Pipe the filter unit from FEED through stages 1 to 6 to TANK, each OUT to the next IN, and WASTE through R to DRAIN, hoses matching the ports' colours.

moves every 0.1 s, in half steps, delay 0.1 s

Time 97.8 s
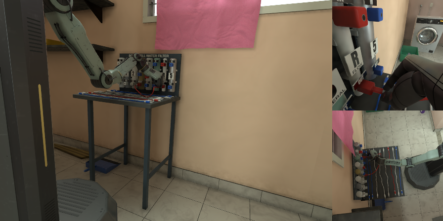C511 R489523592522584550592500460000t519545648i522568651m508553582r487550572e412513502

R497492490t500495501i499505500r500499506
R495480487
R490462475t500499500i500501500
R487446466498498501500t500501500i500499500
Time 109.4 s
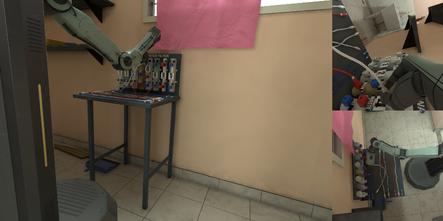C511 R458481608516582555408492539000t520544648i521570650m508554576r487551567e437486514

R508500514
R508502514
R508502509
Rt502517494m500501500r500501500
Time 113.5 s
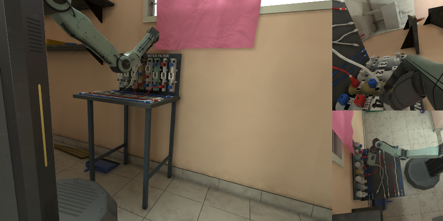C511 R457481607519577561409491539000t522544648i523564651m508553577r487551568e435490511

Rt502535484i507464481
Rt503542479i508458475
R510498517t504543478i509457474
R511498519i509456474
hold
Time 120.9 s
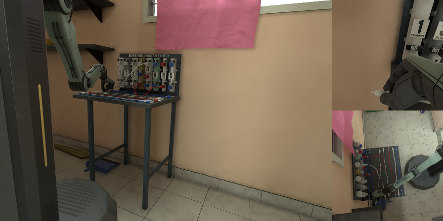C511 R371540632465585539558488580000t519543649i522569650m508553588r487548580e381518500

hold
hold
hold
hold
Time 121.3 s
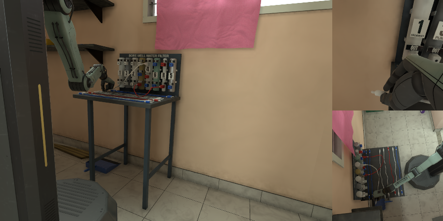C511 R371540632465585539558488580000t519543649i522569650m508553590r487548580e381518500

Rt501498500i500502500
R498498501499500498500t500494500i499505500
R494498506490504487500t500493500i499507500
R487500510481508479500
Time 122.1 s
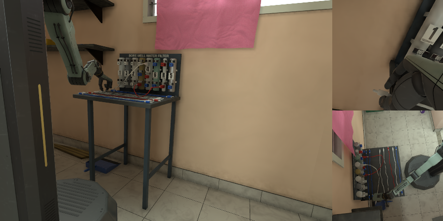C511 R369541634489597523563489577009t519536649i521576650m508553590r487548580e373509512

R497512502489506485500
R498502501
hold
hold
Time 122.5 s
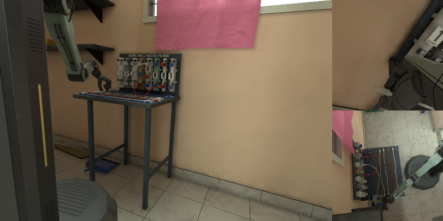C511 R369543634496598518564488576009t519536649i521576650m508553590r487548580e371506514

R502498499508498509500t500504500i500497500
R504498495513498515500t500505500i500496500
R506498494509500511500t500505500i500496500
R502498499505500504500t500504500i500495500
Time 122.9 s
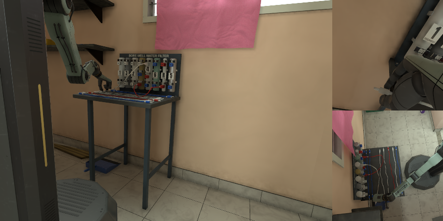C511 R369543633489596524565488575003t519540649i521573650m508553590r487548580e373509511

Rt500504500i500495500
Rt500501500i500499500
R500498500t501507497i501493497m500499498r500500498
Rt502515495i503486495m500499496r500500496
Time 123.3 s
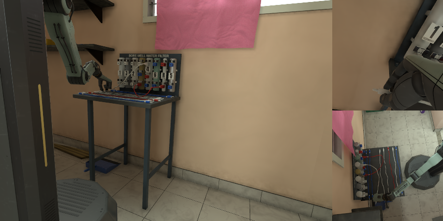C511 R369543634488596525565488575001t519542649i521571650m508553589r487548579e373510511

Rt502519493i503482493
Rt502518494i503483494m500500496r500500496
Rm500500496r500500497
Rm500500496r500500497
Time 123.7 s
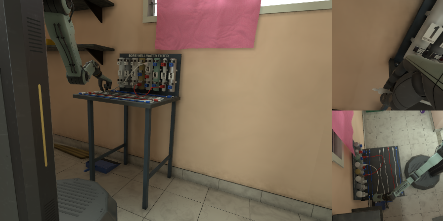C511 R369543634488596525565488575000t519543648i522570650m508552584r487549574e373510511

Rm500500496r500501497
hold
R500490500t503518494m500500496r500501497
R502474499
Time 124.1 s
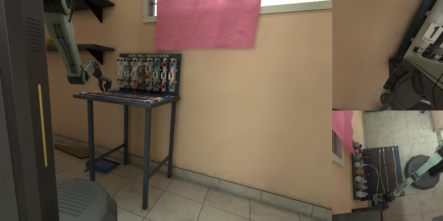C511 R369542634488596525565488575000t519543648i522570650m508552580r487550571e373510511

R509456492499510503500m500501497r500501497
R522442485499522505500
R536448475501536509500
R547464466502550511500m500501499r500501499
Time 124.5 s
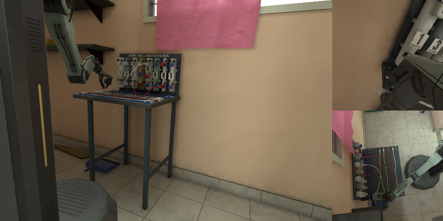C511 R373531631488595527576491564000t519543648i522570650m508553577r487551568e373508512

R552478463503556510500
R552480463505558509500
R550482462509558508500
R548482463510558506500
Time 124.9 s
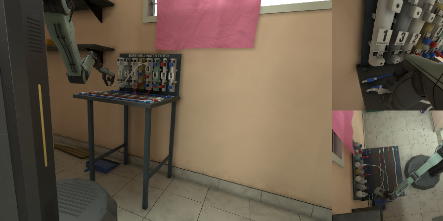C511 R385526623494593536596496527000t519543648i522570650m508554576r487551567e373509512

R548484463512558505500
R545482465515558503500
R547486469516558500500
R546488476518556499500
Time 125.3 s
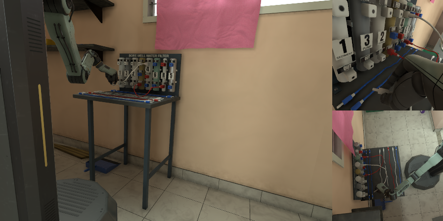C511 R395522616509588546599498484000t519543648i522570650m508554576r487551567e373508512

R547498501515546498500t504518494
R547510533511530498500
R540514549504516500500
R527508547
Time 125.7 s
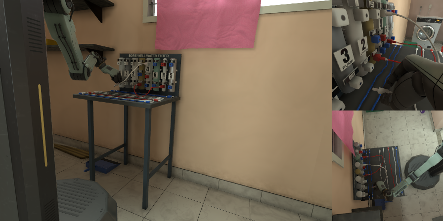C511 R405523621522584550592500460000t520543648i522570650m508554576r487551567e374502519

R514502531
hold
R501498502
hold
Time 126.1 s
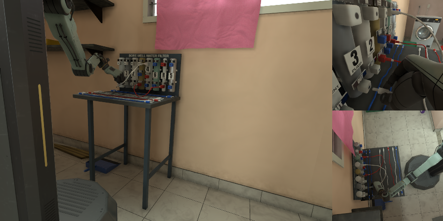C511 R407523625522584550592500460000t520543648i522570650m508554576r487551567e375498522

hold
R500500504495508503500
R501498509487518505500
R499494510485520506500
R501496509489512504500
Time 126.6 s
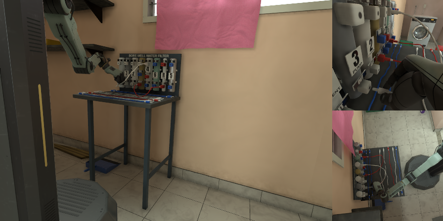C511 R407523626524587543588500452000t520543648i522570650m508554576r487551567e374488530

R503498505497504502500
R503498505
R504498507
R503500510
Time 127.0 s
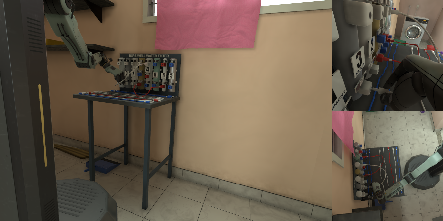C511 R408523627524589540586499449000t520543648i522570650m508554576r487551567e375484532

R503502510t505518494
R504498511
R504498511
R504498514500500500500
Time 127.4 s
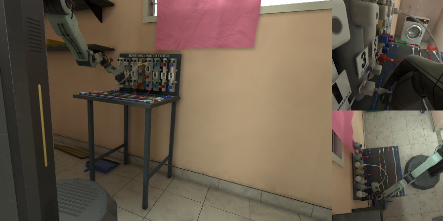C511 R409523629524589539586499449000t519543648i522570650m508554576r487551567e375481534

R505500516
hold
hold
hold
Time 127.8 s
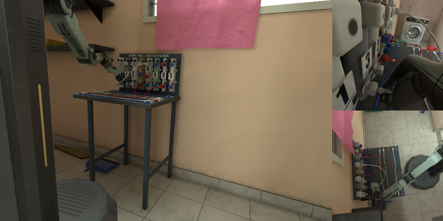C511 R409523630524589539586499449000t519544648i522570650m508554576r487551567e375479535

hold
Rt503509497i501491497
R502498503t501500500i500499500
Rt500499500i500501500
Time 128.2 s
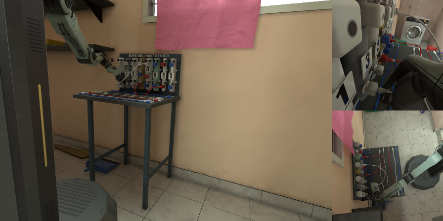C511 R409523630524589539586499449000t519543648i522571650m508554576r487551567e375479535

R501500502
R499500498t500499500i500501500
R498500497t501499500
R497502490505494497500t501497500i500502500
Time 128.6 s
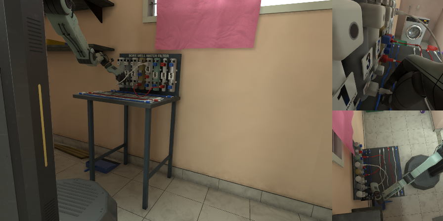C511 R409523631524589539586499449003t519541648i522573650m508554576r487551567e375480535

R495502484510488497500
R496502477511486496500m500500501r500500501
R496502477511486496500t500499500m500501504r500498506
R498504485509490495500t500499500i499501500m500498508r500499506
